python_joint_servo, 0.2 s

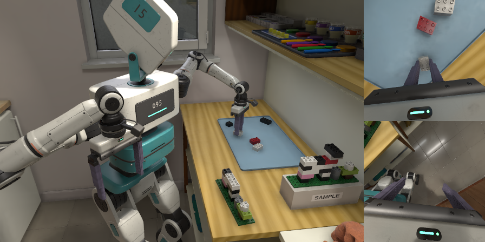R joints 106 73 -68 132 -60 113 -114, 278 -290 263, 0 0 -100, 0 -100 0, 128. L joints 72 118 -94 114 -91 68 -1, 204 565 29, 0 0 -100, 5 -100 0, 30. Torso joints 335. Base. Camera 822 -655 775, -58 68 -45, 77 64 -2
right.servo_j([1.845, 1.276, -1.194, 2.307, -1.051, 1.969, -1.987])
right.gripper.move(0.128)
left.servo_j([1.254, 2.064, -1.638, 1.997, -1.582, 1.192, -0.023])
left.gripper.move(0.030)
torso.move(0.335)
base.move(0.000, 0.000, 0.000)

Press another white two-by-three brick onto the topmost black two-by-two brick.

left.servo_j([1.275, 2.017, -1.588, 2.135, -1.621, 1.261, 0.115])
left.gripper.move(0.020)
